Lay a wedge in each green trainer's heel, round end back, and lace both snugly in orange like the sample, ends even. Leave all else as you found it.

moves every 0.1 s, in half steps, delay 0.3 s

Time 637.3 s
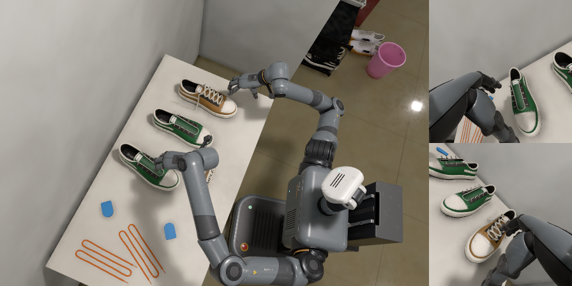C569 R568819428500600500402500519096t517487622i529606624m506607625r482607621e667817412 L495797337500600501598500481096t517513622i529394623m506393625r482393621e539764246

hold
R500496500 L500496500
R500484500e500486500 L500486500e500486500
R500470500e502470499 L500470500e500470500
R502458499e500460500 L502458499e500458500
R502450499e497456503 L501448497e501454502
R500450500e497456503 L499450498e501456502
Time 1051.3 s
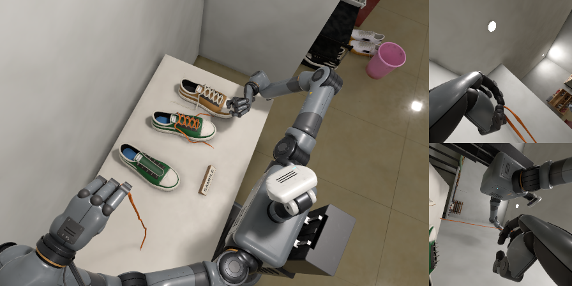C569 R547804400407507465528450418004t517532608i525560609m506544575r487540567e627744402 L477646285544545577462588470000t517460608i524449610m506455564r486457556e472727235

L560456588504502500500
L560464595
L560466595e524468562
L560468593501502502500e531466563
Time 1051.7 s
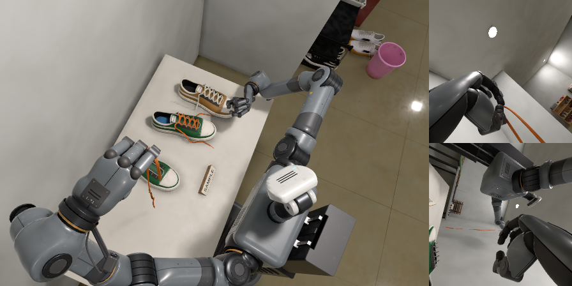C569 R547804400407507465528450418004t517532608i525560609m506544575r487540567e627744402 L490632300546542578461589475000t517460608i524449610m506455564r486457556e477716246

L559468591e536466559
L545478590502500499500e532474554
L528490590504498499500
L508504587505498496500
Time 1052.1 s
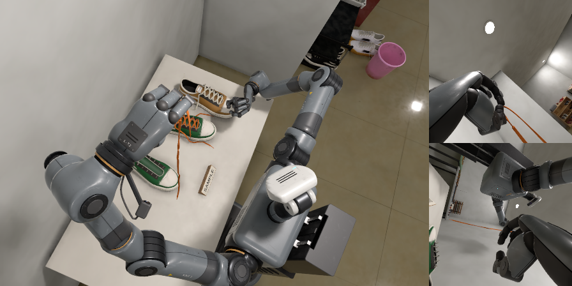C569 R547804400407507465528450418004t517532608i525560609m506544575r487540567e627744402 L505624323548542577460588476000t517460608i524449610m506455564r486457556e484708259

L493514586507498495500
L486520585506496493500
L485520583506496493500
L485520577505496496500
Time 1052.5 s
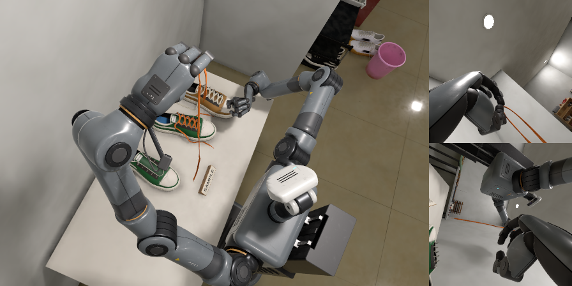C569 R547804400407507465528450418004t517532608i525560609m506544575r487540567e627744402 L506625342548538579462590479000t517460608i524449610m506455564r486457556e488707270

L482520565505496496500
L475522551505496496500
L464524540505496496500
L459526533503496497500
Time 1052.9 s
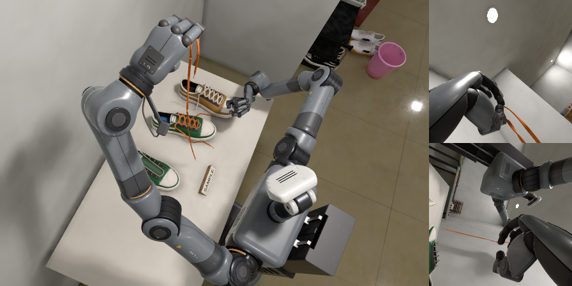C569 R547804400407507465528450418004t517532608i525560609m506544575r487540567e627744402 L503629358547534582466592481000t517460608i524449610m506455564r486457556e491710278

L458526531503494497500
L461526532503494497500
L465522531503496497500
L479514519
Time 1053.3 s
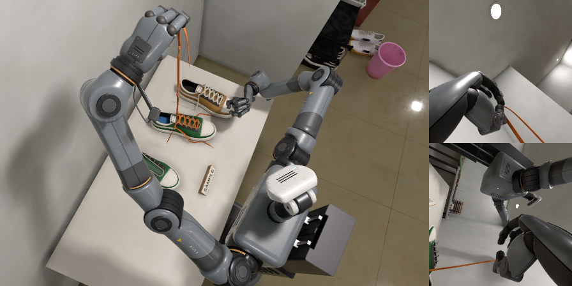C569 R547804400407507465528450418004t517532608i525560609m506544575r487540567e627744402 L495634365545531584469593482000t517460608i524449610m506455564r486457556e491713282

hold
hold
L499498496
hold
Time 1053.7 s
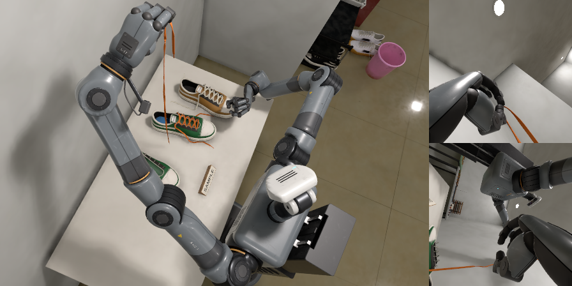C569 R547804400407507465528450418004t517532608i525560609m506544575r487540567e627744402 L490638370544529585471594483000t517460608i524449610m506455564r486457556e492714284

hold
hold
hold
hold
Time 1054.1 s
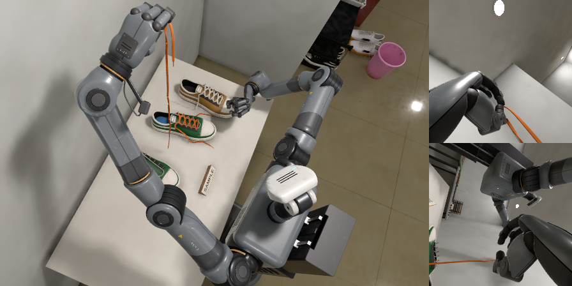C569 R547804400407507465528450418004t517532608i525560609m506544575r487540567e627744402 L490637370544529585471594483000t517460608i524449610m506455564r486457556e493714284

hold
hold
hold
hold
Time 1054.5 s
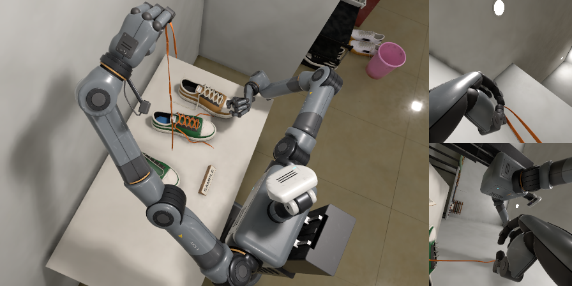C569 R547804400407507465528450418004t517532608i525560609m506544575r487540567e627744402 L490637370544529585471594483000t517460608i524449610m506455564r486457556e493714284

hold
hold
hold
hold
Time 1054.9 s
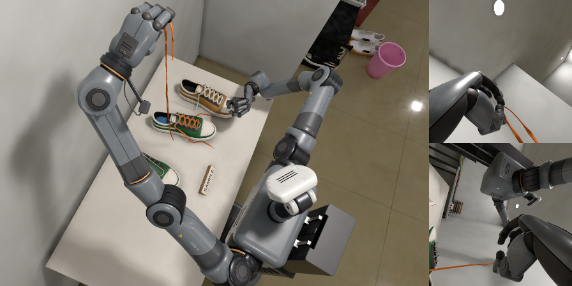C569 R547804400407507465528450418004t517532608i525560609m506544575r487540567e627744402 L490637370544529585471594483000t517460608i524449610m506455564r486457556e493714284

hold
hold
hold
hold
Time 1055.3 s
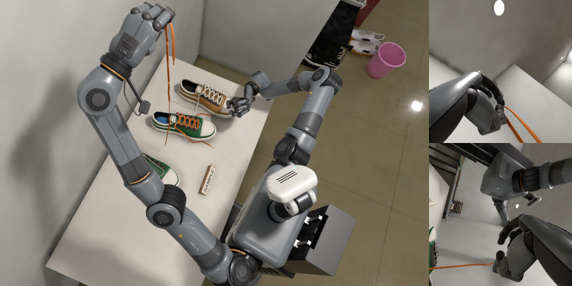C569 R547804400407507465528450418004t517532608i525560609m506544575r487540567e627744402 L490637370544529585471594483000t517460608i524449610m506455564r486457556e493714284

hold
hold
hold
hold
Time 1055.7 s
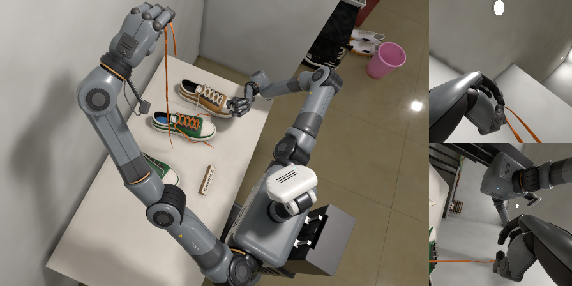C569 R547804400407507465528450418004t517532608i525560609m506544575r487540567e627744402 L490637370544529585471594483000t517460608i524449610m506455564r486457556e493714284

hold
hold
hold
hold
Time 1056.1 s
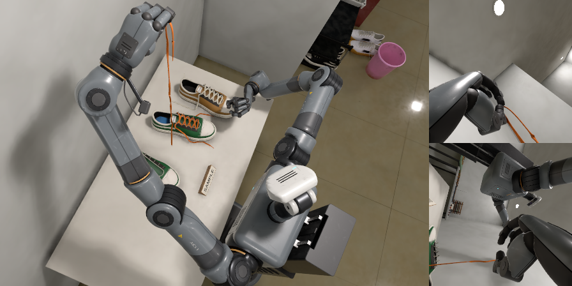C569 R547804400407507465528450418004t517532608i525560609m506544575r487540567e627744402 L490637370544529585471594483000t517460608i524449610m506455564r486457556e493714284

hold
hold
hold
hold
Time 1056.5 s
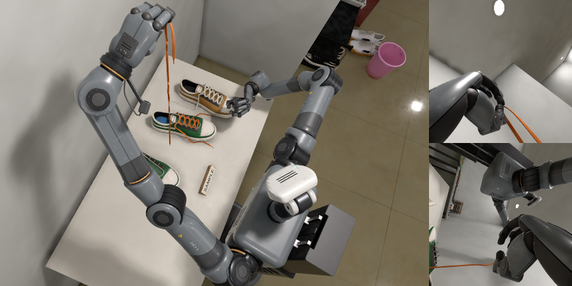C569 R547804400407507465528450418004t517532608i525560609m506544575r487540567e627744402 L490637370544529585471594483000t517460608i524449610m506455564r486457556e493714284

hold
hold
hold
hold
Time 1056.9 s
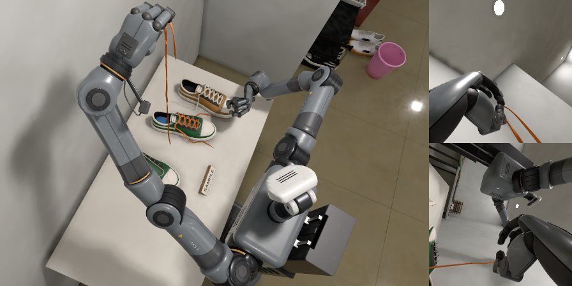C569 R547804400407507465528450418004t517532608i525560609m506544575r487540567e627744402 L490637370544529585471594483000t517460608i524449610m506455564r486457556e493714284

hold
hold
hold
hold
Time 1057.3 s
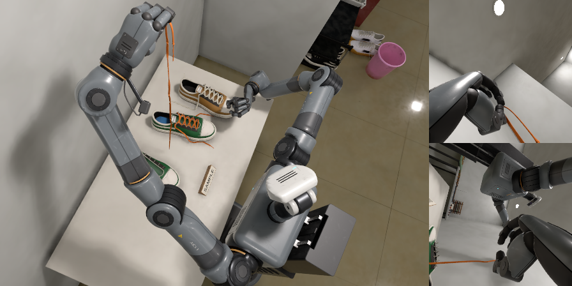C569 R547804400407507465528450418004t517532608i525560609m506544575r487540567e627744402 L490637370544529585471594483000t517460608i524449610m506455564r486457556e493714284

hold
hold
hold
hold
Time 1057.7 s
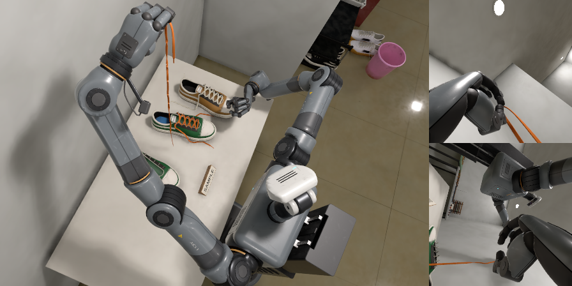C569 R547804400407507465528450418004t517532608i525560609m506544575r487540567e627744402 L490637370544529585471594483000t517460608i524449610m506455564r486457556e493714284

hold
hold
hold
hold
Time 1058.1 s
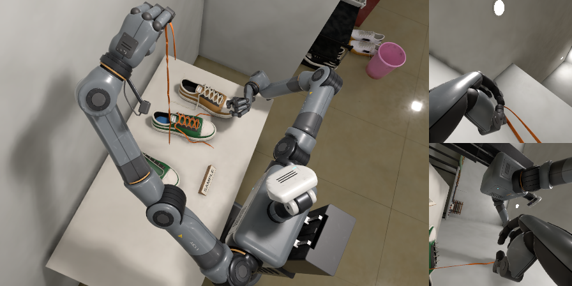C569 R547804400407507465528450418004t517532608i525560609m506544575r487540567e627744402 L490637370544529585471594483000t517460608i524449610m506455564r486457556e493714284

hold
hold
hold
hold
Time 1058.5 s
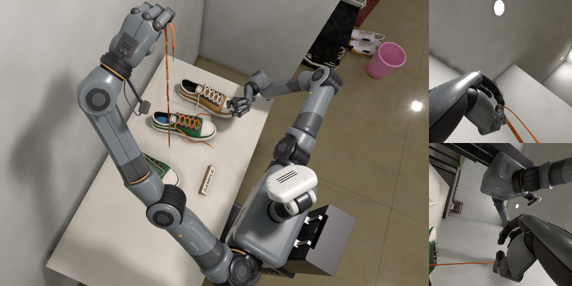C569 R547804400407507465528450418004t517532608i525560609m506544575r487540567e627744402 L490637370544529585471594483000t517460608i524449610m506455564r486457556e493714284

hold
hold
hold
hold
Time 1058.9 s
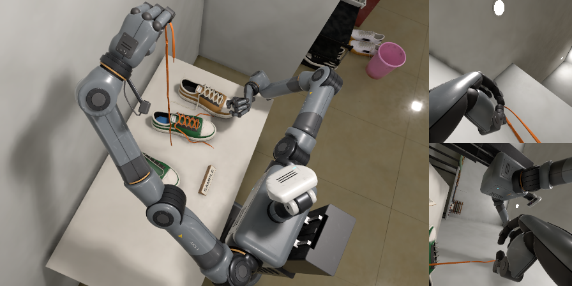C569 R547804400407507465528450418004t517532608i525560609m506544575r487540567e627744402 L490637370544529585471594483000t517460608i524449610m506455564r486457556e493714284

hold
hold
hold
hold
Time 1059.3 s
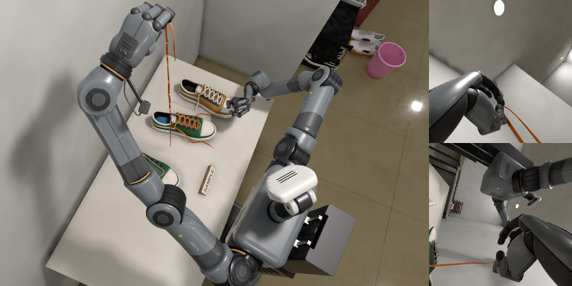C569 R547804400407507465528450418004t517532608i525560609m506544575r487540567e627744402 L490637370544529585471594483000t517460608i524449610m506455564r486457556e493714284

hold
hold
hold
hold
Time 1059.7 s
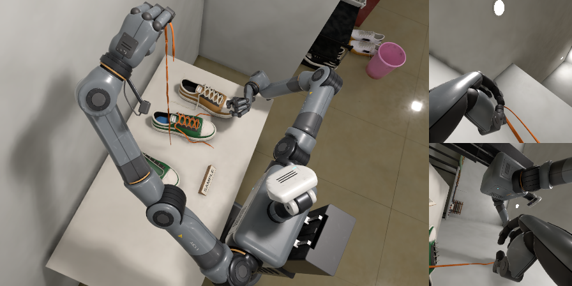C569 R547804400407507465528450418004t517532608i525560609m506544575r487540567e627744402 L490637370544529585471594483000t517460608i524449610m506455564r486457556e493714284

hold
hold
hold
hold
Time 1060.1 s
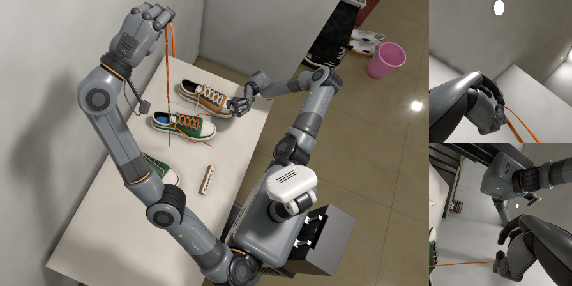C569 R547804400407507465528450418004t517532608i525560609m506544575r487540567e627744402 L490637370544529585471594483000t517460608i524449610m506455564r486457556e493714284

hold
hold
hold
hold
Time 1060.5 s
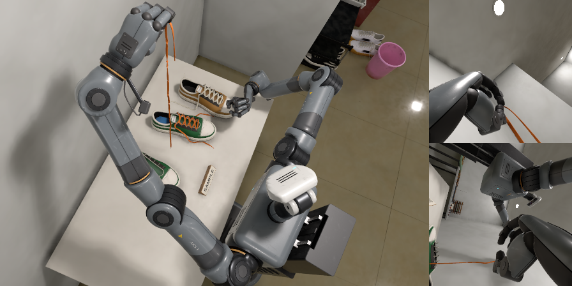C569 R547804400407507465528450418004t517532608i525560609m506544575r487540567e627744402 L490637370544529585471594483000t517460608i524449610m506455564r486457556e493714284

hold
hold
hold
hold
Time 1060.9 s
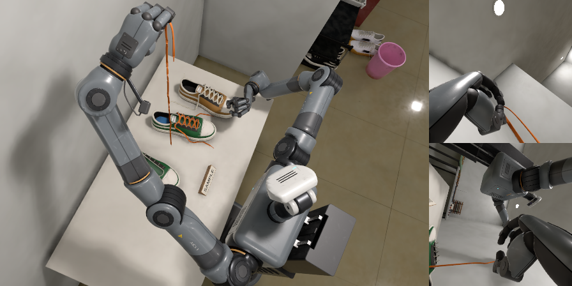C569 R547804400407507465528450418004t517532608i525560609m506544575r487540567e627744402 L490637370544529585471594483000t517460608i524449610m506455564r486457556e493714284

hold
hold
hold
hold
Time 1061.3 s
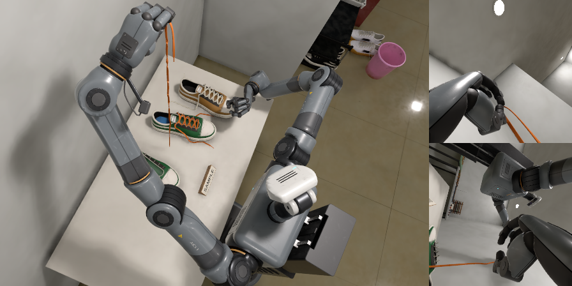C569 R547804400407507465528450418004t517532608i525560609m506544575r487540567e627744402 L490637370544529585471594483000t517460608i524449610m506455564r486457556e493714284

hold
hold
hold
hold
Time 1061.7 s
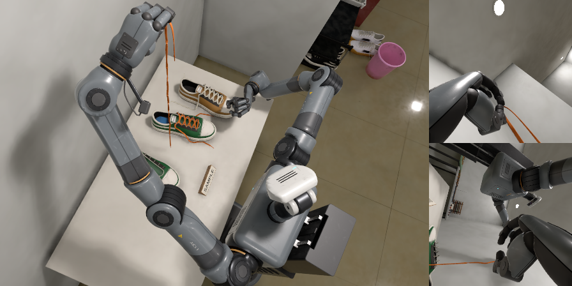C569 R547804400407507465528450418004t517532608i525560609m506544575r487540567e627744402 L490637370544529585471594483000t517460608i524449610m506455564r486457556e493714284

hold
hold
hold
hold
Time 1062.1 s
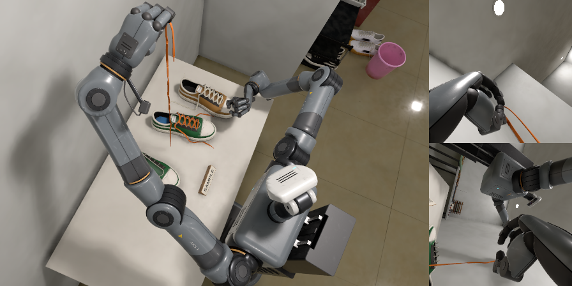C569 R547804400407507465528450418004t517532608i525560609m506544575r487540567e627744402 L490637370544529585471594483000t517460608i524449610m506455564r486457556e493714284

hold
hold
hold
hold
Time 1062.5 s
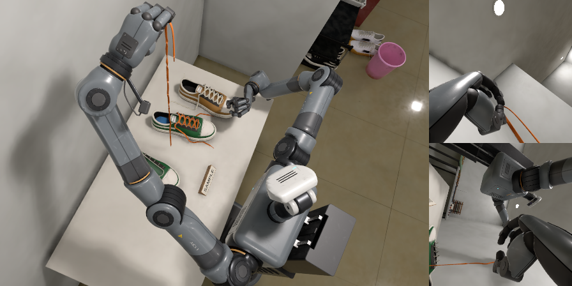C569 R547804400407507465528450418004t517532608i525560609m506544575r487540567e627744402 L490637370544529585471594483000t517460608i524449610m506455564r486457556e493714284

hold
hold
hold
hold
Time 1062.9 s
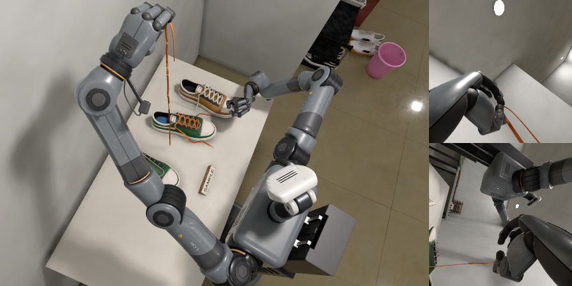C569 R547804400407507465528450418004t517532608i525560609m506544575r487540567e627744402 L490637370544529585471594483000t517460608i524449610m506455564r486457556e493714284

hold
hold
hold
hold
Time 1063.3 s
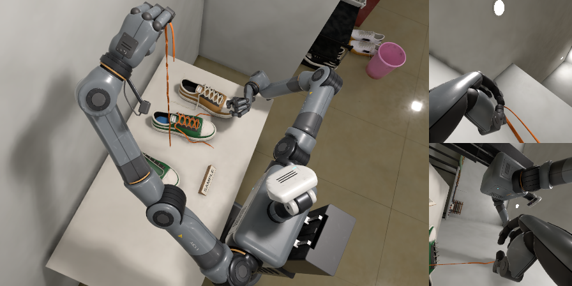C569 R547804400407507465528450418004t517532608i525560609m506544575r487540567e627744402 L490637370544529585471594483000t517460608i524449610m506455564r486457556e493714284

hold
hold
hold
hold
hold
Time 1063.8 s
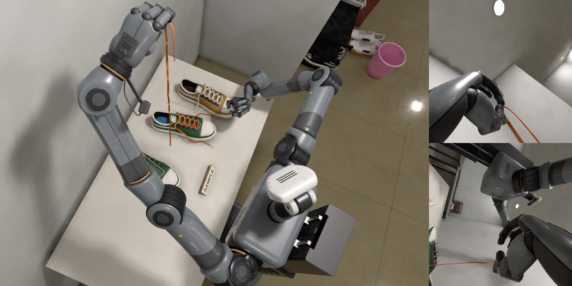C569 R547804400407507465528450418004t517532608i525560609m506544575r487540567e627744402 L490637370544529585471594483000t517460608i524449610m506455564r486457556e493714284

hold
L496504501500498500500
L491510504500494500500
L485512506500492500500
L484512504500494500500
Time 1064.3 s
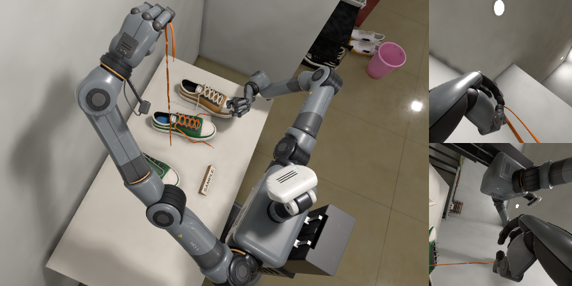C569 R547804400407507465528450418004t517532608i525560609m506544575r487540567e627744402 L490637370544529585471594483000t517460608i524449610m506455564r486457556e492714284

L487510505500494500500
L487512505500492500500
L487510505498492501500
L486510503498494501500
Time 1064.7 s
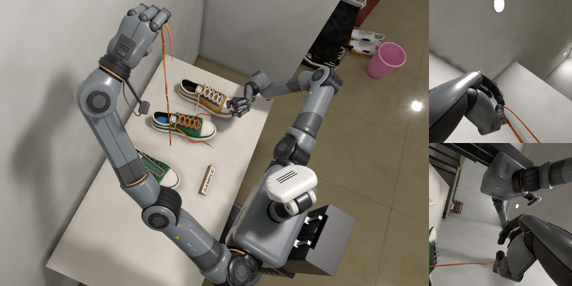C569 R547804400407507465528450418004t517532608i525560609m506544575r487540567e627744402 L487640371540529587472594481000t517460608i524449610m506455564r486457556e489717283

L486510503500494500500
L487512505500494500500
L488512507500494500500
L487512505498492501500
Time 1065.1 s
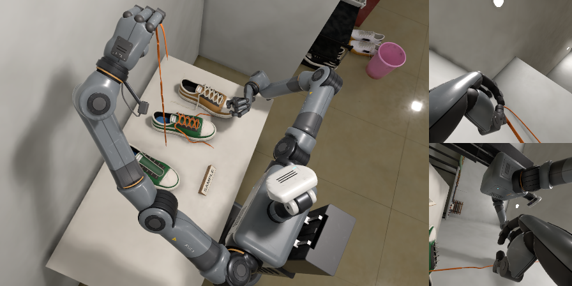C569 R547804400407507465528450418004t517532608i525560609m506544575r487540567e627744402 L484642372535530589473594479000t517460608i524449610m506455564r486457556e486719282

L491514504498494501500
L494516500499496503500
L501524497498500505500
L512534491497506508500
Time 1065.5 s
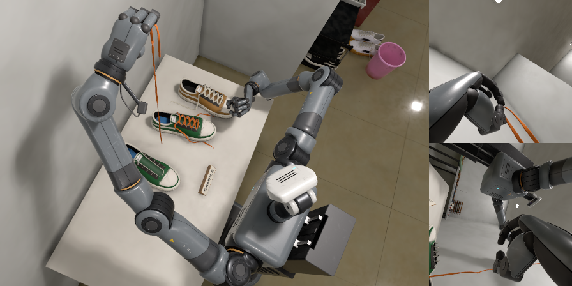C569 R547804400407507465528450418004t517532608i525560609m506544575r487540567e627744402 L481645374530531590474594477000t517460608i524449610m506455564r486457556e484722280

L525546482495510510500
L537552473497512514500
L543558468497514514500
L547560467497516514500
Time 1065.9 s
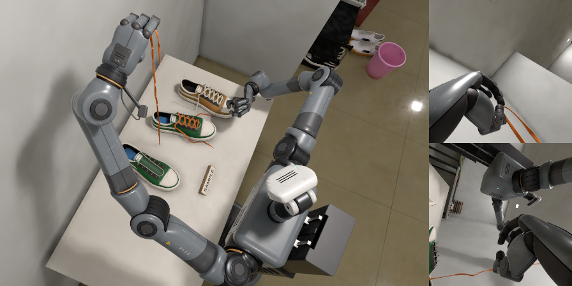C569 R547804400407507465528450418004t517532608i525560609m506544575r487540567e627744402 L483653372531535589468591476000t517460608i524449610m506455564r486457556e479727277

L549562466497518514500
L549562466497518514500
L549562466496518517500
L549560466496516517500e489542489
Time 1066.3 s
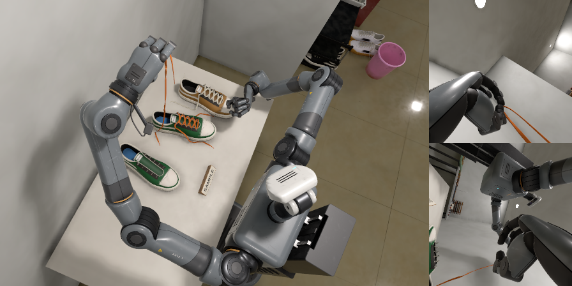C569 R547804400407507465528450418004t517532608i525560609m506544575r487540567e627744402 L492665366535539585457587478000t517460608i524449610m506455564r486457556e473738271

L549562466497516514500e490542491
L548562469497518514500
L547562467498518516500
L545562466496518517500
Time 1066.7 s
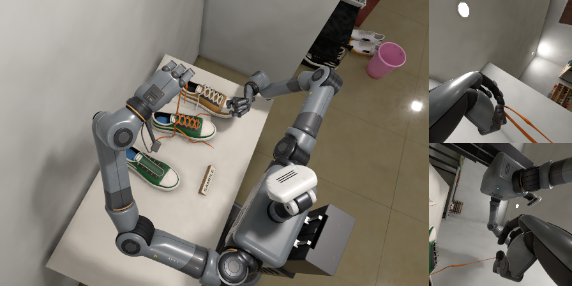C569 R547804400407507465528450418004t517532608i525560609m506544575r487540567e627744402 L504680357540546579443580482000t517460608i524449610m506455564r486457556e470748267

L533560459497518520500
L521560453497520525500
L505560447496520529500
L495560444498522533500
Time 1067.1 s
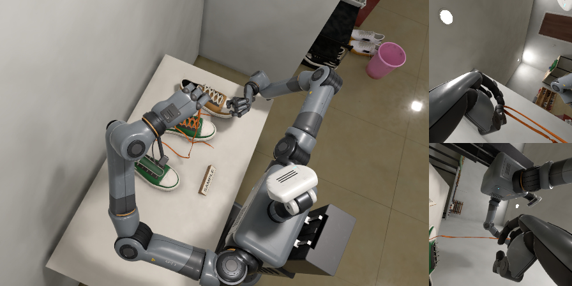C569 R547804400407507465528450418004t517532608i525560609m506544575r487540567e627744402 L513693351543552574433573488000t517460608i524449610m506455564r486457556e468755264

L488562440499524535500
L483564440498524533500
L475568437499524530500
L467574436500524528500e498532473
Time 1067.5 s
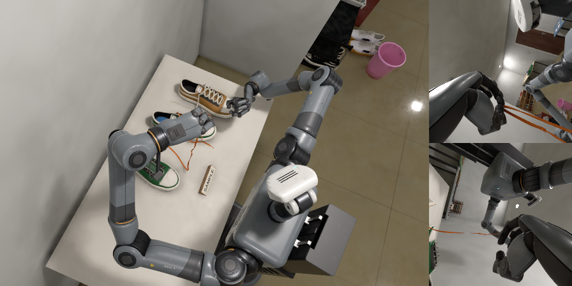C569 R547804400407507465528450418004t517532608i525560609m506544575r487540567e627744402 L513707339541562567417556498000t517460608i524449610m506455564r486457556e467758258

L461576433499524526500
L459576434497524527500
L461576433499526526500
L461578433500526528500
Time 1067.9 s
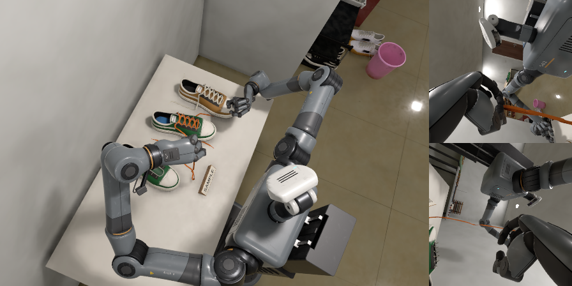C569 R547804400407507464528450418004t517532608i525560609m506544575r487540567e627744402 L506724323537572559407534516000t517460608i524449610m506455564r486457556e467765251

L461580433503532529500e504508432
R496500495 L462582431506538532500e505482412
R477502464500492500500 L462586429510544532500e512468397
R457504433500486500500 L464586430513548534500e519458398
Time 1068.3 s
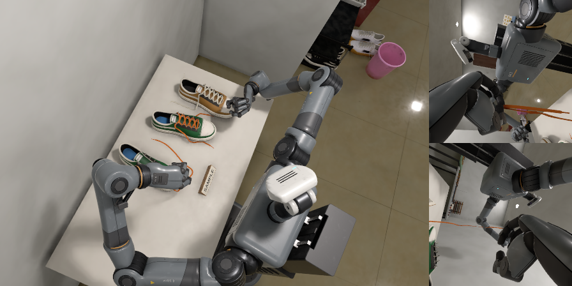C569 R547804400407507465528450418004t517532608i525560609m506544575r487540567e627744402 L499739311533577554407517532000t517460608i524449610m506455564r486457556e467770239

R445506418500482500500 L468584439515550533500e525452409
R442506417500482500500 L474578456519550531500e526444423
R445508418500482500500 L487568488524552529500e518452452
R446508420500484500500 L500558517531554524500e509466484
